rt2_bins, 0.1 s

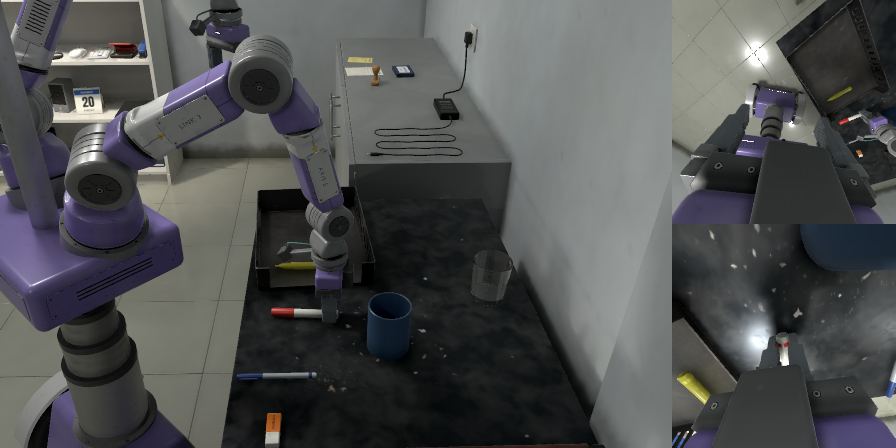R 309 -433 14, 0 0 -100, -76 -65 0, 16. L 429 -15 370, 0 0 -100, 0 -100 0, 94. Camera -371 -1090 805, 62 58 -52, 69 -73 0

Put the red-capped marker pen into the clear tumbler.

0 129 127 132 128 128 128 255 128 128 128 128 128 128 0
